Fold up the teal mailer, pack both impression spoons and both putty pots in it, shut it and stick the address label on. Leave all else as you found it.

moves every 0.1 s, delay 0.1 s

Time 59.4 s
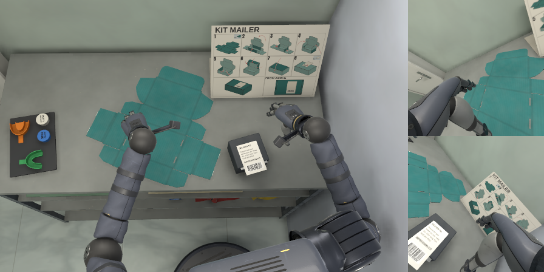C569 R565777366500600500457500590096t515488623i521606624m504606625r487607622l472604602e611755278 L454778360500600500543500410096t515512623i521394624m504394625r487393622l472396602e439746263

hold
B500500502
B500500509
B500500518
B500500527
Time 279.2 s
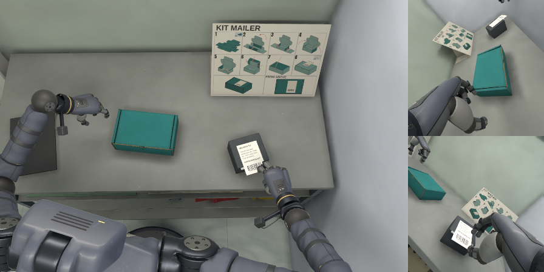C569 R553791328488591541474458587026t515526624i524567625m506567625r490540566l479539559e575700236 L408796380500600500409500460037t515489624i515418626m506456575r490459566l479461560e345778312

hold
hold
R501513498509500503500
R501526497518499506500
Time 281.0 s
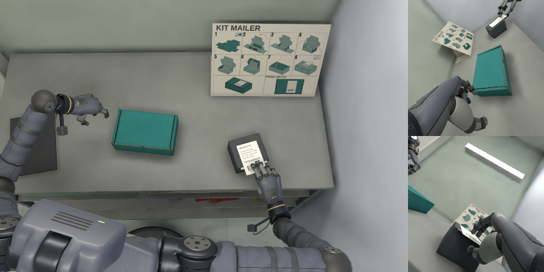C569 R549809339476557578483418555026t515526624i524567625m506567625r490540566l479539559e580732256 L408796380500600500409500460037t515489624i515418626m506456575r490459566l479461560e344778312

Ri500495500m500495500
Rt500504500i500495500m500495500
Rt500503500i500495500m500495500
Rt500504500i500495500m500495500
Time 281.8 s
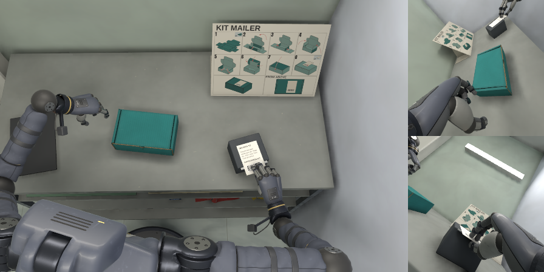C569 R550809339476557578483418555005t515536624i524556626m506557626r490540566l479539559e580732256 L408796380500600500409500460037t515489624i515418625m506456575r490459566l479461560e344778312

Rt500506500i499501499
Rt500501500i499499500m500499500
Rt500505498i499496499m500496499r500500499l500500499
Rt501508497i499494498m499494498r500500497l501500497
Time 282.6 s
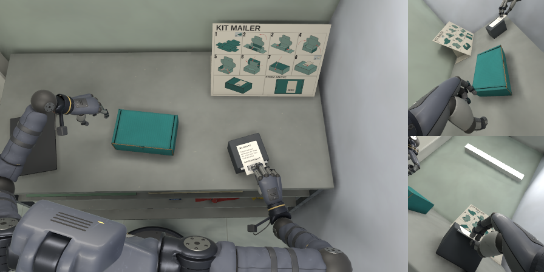C569 R550808339476557578483418554000t515541624i524556625m506556625r491540562l479539556e580732256 L408796380500600500409500460037t515489624i515418625m506456575r490459566l479461560e344778312

R499478502r500500497l500500498
R499468503i499496499l500501498
R498460504i499497499r500501498l500501498
R499452504r499501498l500501498
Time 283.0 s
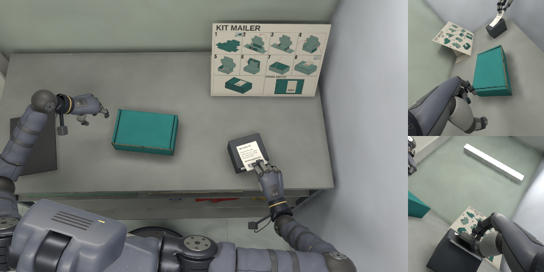C569 R549799340476557578483418555000t515542623i523554624m506554624r491540559l479540554e581725252 L408796380500600500409500459037t515489624i515418625m506456575r490459566l479461560e344778312

R499451503
R499468501500500500500r500501499l500501499
Rt500504499l500501499
hold
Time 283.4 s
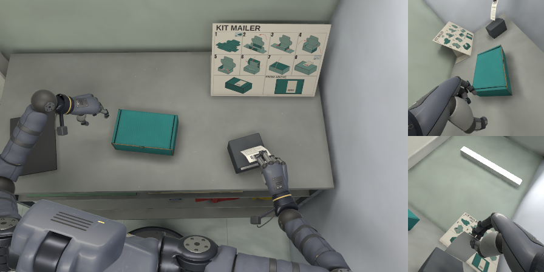C569 R549781341476558578483418555000t515542623i523553624m506554624r490541557l478541552e579714243 L408796380500600500409500460037t515489624i515418626m506456575r490459566l479461560e344778312

Rr499501499
hold
hold
R478500506502502500500
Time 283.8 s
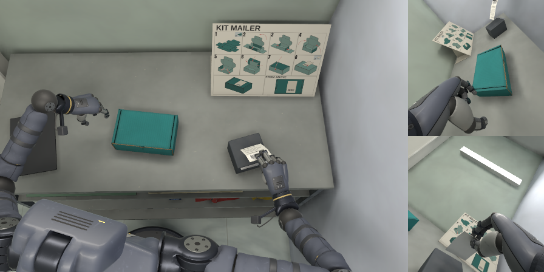C569 R549781341476557578483418555000t515542623i523553624m506554624r490542556l478542551e579714243 L408796380500600500409500460037t515489624i515418626m506456575r490459566l479461560e344778312

R457501513504505500500
R447501516504506501500
R447501516504506501500
R448501515504506500500
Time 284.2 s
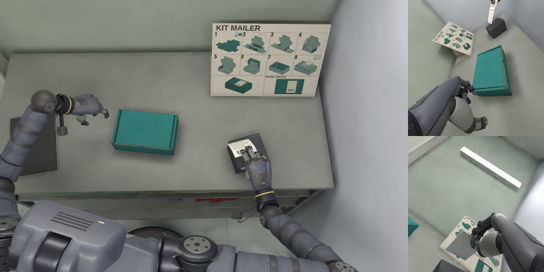C569 R534781346480554582487416552000t515542623i523553624m506554624r490542556l478542551e580721248 L408796380500600500409500460037t515489624i515418626m506456575r490459566l479461560e344778312

R448502515504505500500
R448502515504505500500
R448501516504506500500e487546545
R448501516504506500500
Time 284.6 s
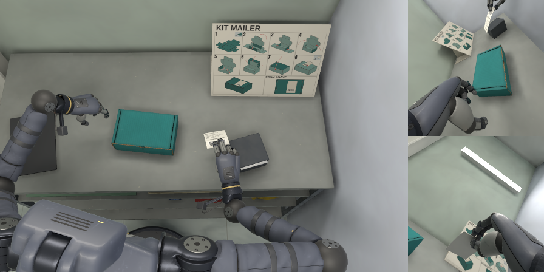C569 R512782352486549586492413548000t515542623i523553624m506554624r490542556l478542551e579739263 L408796380500600500409500460037t515489624i515418626m506456575r490459566l479461560e344778312

R448501516504505500500
R448502515504505500500
R449501515504506500500
R449501515504506500500e454542539
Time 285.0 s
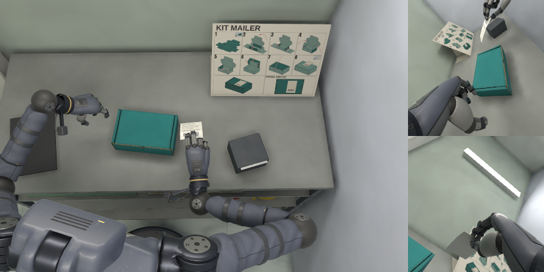C569 R490782359494543590496410543000t515542623i523553624m506554624r490542556l478542551e568759282 L408796380500600500409500459037t515489624i515418626m506456575r490459566l479461560e344778312

R448501515504506501500e450536537
R447501516504505501500e446533532
R449503515504505500500e445529526
R456513512503505500500e449524518
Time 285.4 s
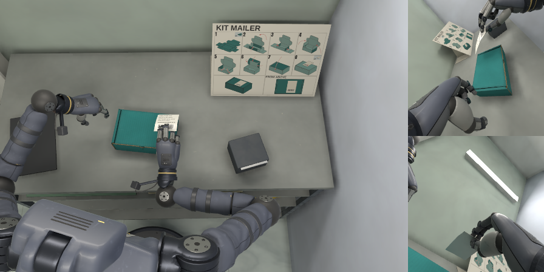C569 R468783366501538592500408538000t515542623i523553624m506554624r490542556l478542551e546776298 L408796380500600500409500459037t515489624i515418626m506456575r490459566l479461560e344778312

R466521509503504500500e458519510
R481521505
R494518501 L504499500
R500517497 L522497503499504501500
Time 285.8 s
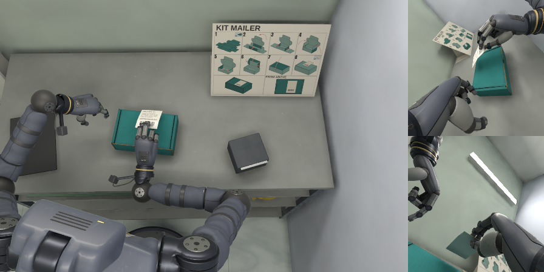C569 R453790371507534594502406534000t515542623i523553624m506554624r490542556l478542551e528785303 L407796380500600500409500460037t515489624i515418626m506456575r490459566l479461560e344778312

R500517494 L542496506499508503500
R500517493 L552495508499510504500
R500517493 L552495509499510503500
R500517493 L551495508499510503500
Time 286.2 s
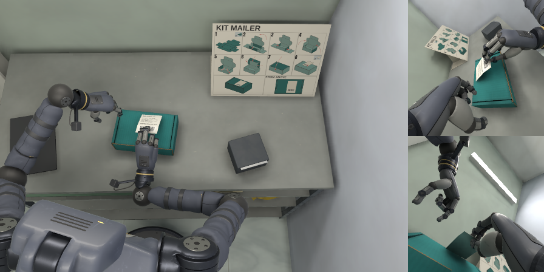C569 R453796369507534594502406534000t515542623i523553624m506554624r490542556l478542551e527787300 L419795382497600499406497467037t515489624i515418626m506456575r490459566l479461560e355777322

R499517493e496503497 L549498507500509503500
R499515495 L540512505500507502500
R500512498 L528526504500505501500
R500509499 L514527502500503501500
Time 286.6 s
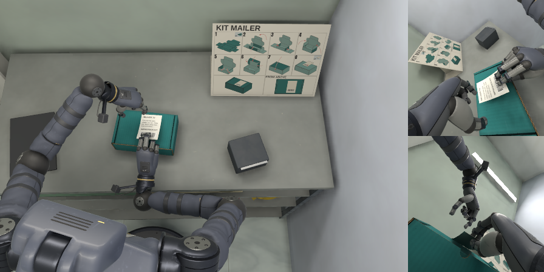C569 R452804366507534594502406534000t515542623i523553624m506554624r490542556l478542551e525789299 L442796386492600498402492482037t515489624i515418625m506456575r490459566l479461560e372773331

R499503499 L504521501
L499516500
L499515499
L500511500
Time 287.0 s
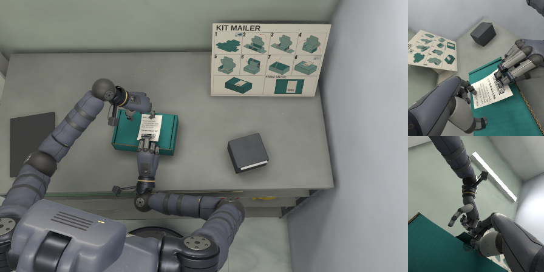C569 R452806366507534594502406534000t515542623i523554624m506554624r490542556l478542551e525789298 L446805386491600498402491484037t515489624i515418625m506456575r490459566l479461560e375775330

L499508500
L498501499i499497500
L497494495
L498493486
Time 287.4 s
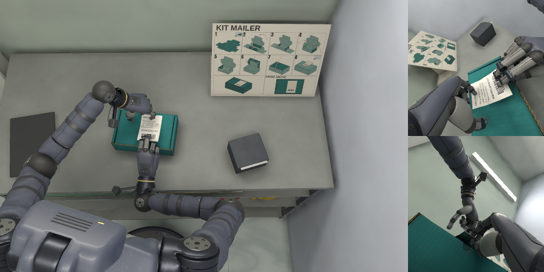C569 R452806366507534594502406534000t515542623i523554624m506554624r490542556l478542551e525789298 L446806386492600499402492484037t515489624i515418625m506456575r490459566l479461560e375776329

L498496479
L498505484500500500500
L499511494i501501500
L500514500
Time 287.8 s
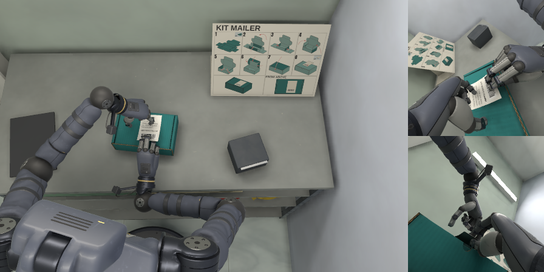C569 R452806366507534594502406534000t515542623i523554624m506554624r490542556l478542551e525789298 L445805380491600499402491484038t515489624i515417625m506456575r490459566l479461560e372778327

L500515500
Rt499504498i500496499m500498500r500501500 L498515499
Rt499505498 Li499497501
L497514500i500496501
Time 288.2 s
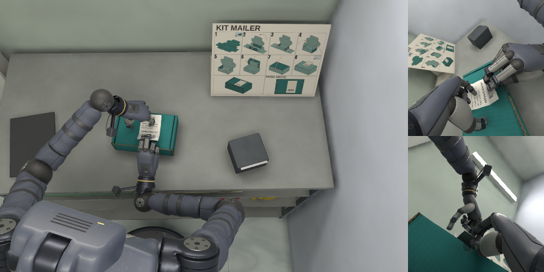C569 R452806366507534594502406534000t515541624i523554624m506554624r490542556l478542551e525789298 L446807380494600500401494484036t515489624i515420624m506456575r490459566l479461560e371779326

hold
Rt500504499i499497499 Li500495501
R500499501t500501500i500499500m500499500 Li500494502
R500498502t500499500i500501500m500501500
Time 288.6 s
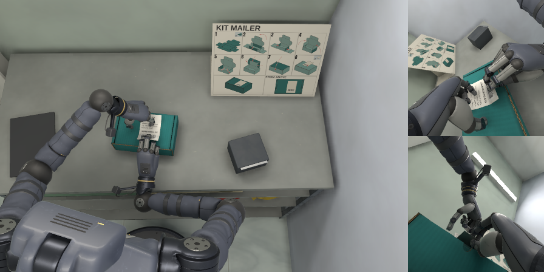C569 R452806366507534594502406534000t515541624i524553625m506554625r490543556l478542551e525789298 L446807380495600500401495484036t515489624i515420624m506456575r490459566l479461560e371779325

R500498503t500498500i500502500m500503500
R500498503t500497500i500504500m500504500 Li500493501
R500498503t500496500i500505500m500505500 Li500493500
R500498503t501493499i500507500m500506500r500499502l501498502 Li500492500
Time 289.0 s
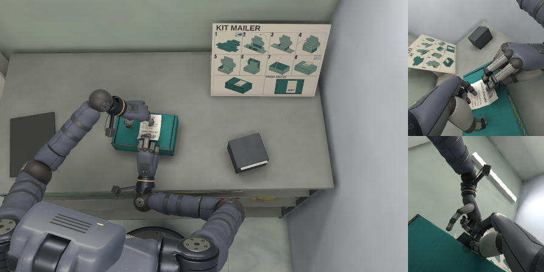C569 R452805366507534594502406534003t514537624i524555625m506556625r490543556l478542551e525789298 L446807380495600500401495484036t515489624i515420626m506456575r490459566l479461560e371779325

R501498504500501501500t501493500r500498506l501497503
R501499503t502493500i500504501m500503501r500498506l500499504 Li500492500
R500500498r500500502l500499503 Li500491500
R499499493t502495500m500501500r500500502
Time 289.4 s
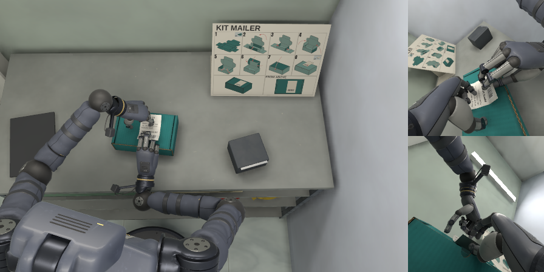C569 R452804366507534594503406534016t514531624i524562625m506562625r490540561l479539554e525789298 L446807379495600500401495484036t515489624i515419626m506456575r490459566l479461560e371779325

R498498487r500500502l500500502
R497497482t501498500l501500502 Li499490500
R496494474t501501500r500500502e502503494
R495492469t501503499r500500502l500500502e502503493 Li497489500
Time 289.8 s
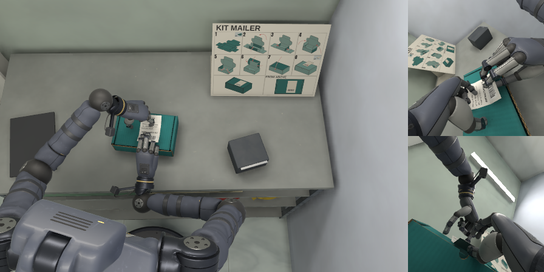C569 R452803364508534594503406534023t515525625i524563626m506563625r490541564l478539557e525790297 L446807380495600499401495485036t515489624i517419625m506456575r490459566l479461560e371779325

R496493478t501507498r500500502l500500502
Rt501511498
Li496495500
R501501502t499503500 Li497497500
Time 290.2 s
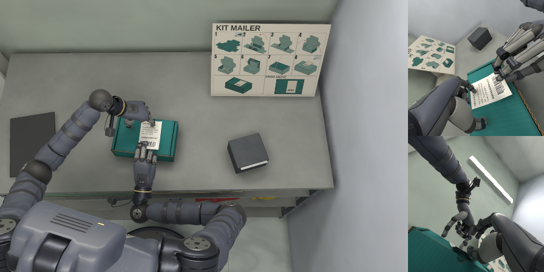C569 R451800355507534594503406533020t516528624i524563626m506563625r490541566l478539559e526790295 L446807379495600500401495485040t515489624i516413625m506456575r490459566l479461560e371779325

Rt499500500 Li497499500
Li498500500
R501501504
R501502505 Li498501500
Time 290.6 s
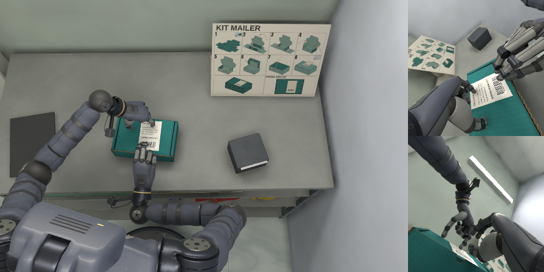C569 R451800355507534594503406534018t515531624i524563626m506563625r490541566l479539559e526790295 L446807379496600500401496485040t515489624i515413625m506456575r490459566l479461560e371779325

R502502506
Li498502500
R501502504 Li498503500
Li498503501
